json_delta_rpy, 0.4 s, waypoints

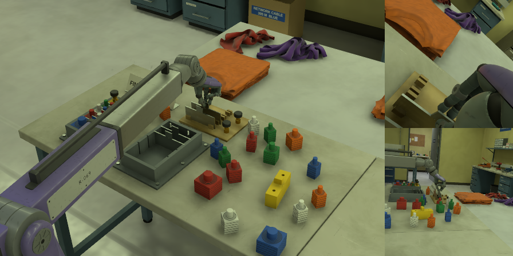R 819 481 80, 1 0 -100, 93 37 1, 7, tips 15 37 122, 23 58 122, 6 59 123, -8 31 78, -18 32 70. Base. Camera -2 -914 1115, 39 72 -58, 87 -50 -3

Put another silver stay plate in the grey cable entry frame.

{"arm": {"position": {"x": 0.1, "y": 0.0, "z": 0.0}, "grip": 0.00, "thumb": {"thumb_x": -0.1, "thumb_y": 7.5, "thumb_z": -0.9}, "index": {"index_x": 0.0, "index_y": -3.9, "index_z": -1.0}, "middle": {"middle_x": 0.0, "middle_y": -6.0, "middle_z": 0.0}, "ring": {"ring_x": 0.0, "ring_y": -0.1, "ring_z": -0.1}, "little": {"little_x": 0.2, "little_y": 0.2, "little_z": 0.3}}, "base": {"forward": 0.0, "left": 0.2, "turn_left": 0.0}}
